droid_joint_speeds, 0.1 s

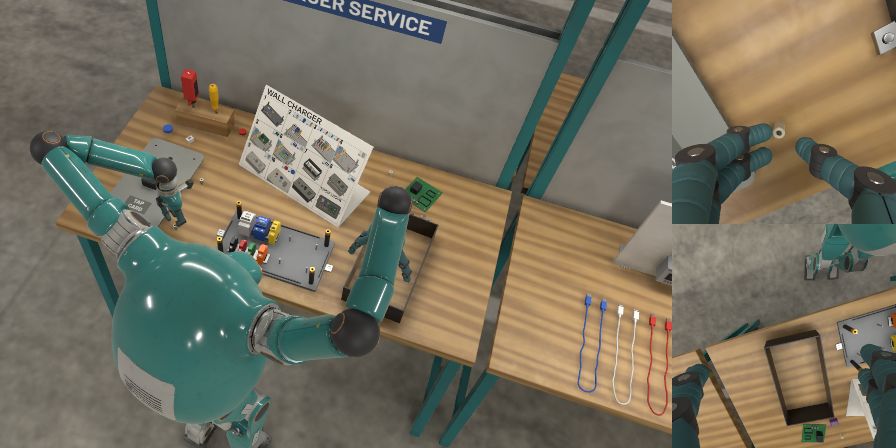R joints 24 146 4 106 -31 93 109, 286 -338 413, 0 0 -100, 0 100 0, 126, tips 0 -75 146, 12 74 147, -12 74 147. L joints 41 102 -49 141 -96 69 -50, 261 339 57, 0 -1 -100, -27 -96 1, 20, tips 0 19 145, 12 -18 147, -12 -18 147. Torso joints 480. Base. Camera -531 -615 1737, 52 26 -81, 54 -84 8

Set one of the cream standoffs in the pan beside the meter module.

[0.00, 0.00, 0.00, 0.00, 0.00, 0.00, 0.00, 0.00, 0.000, 0.000, 0.000, 0.000, 0.000, 0.000, 0.000, 0.000, 0.000, -0.13, -0.08, -0.09, -0.02, -0.23, -0.09, 0.05, 0.84, 0.000, 0.000, 0.000, 0.000, 0.000, 0.000, 0.000, 0.000, 0.000, 0.000, 0.000, 0.000, 0.00]
